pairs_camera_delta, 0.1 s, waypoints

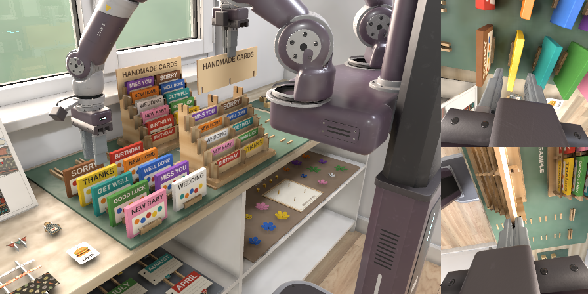R 26 -274 1098, -1 91 42, -76 -28 59, 4. L -303 22 919, -3 92 39, 77 27 -58, 36. Base. Camera 1289, 1 -91 -42

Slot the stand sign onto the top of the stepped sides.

R: position x=-31 y=+16 z=-31 rotation rx=+0.5 ry=-0.7 rz=+1.1 grip=-4 | L: position x=+0 y=+0 z=+0 rotation rx=-0.1 ry=-0.9 rz=+0.0 | base forward=+1 left=-1 turn_left=+0.0
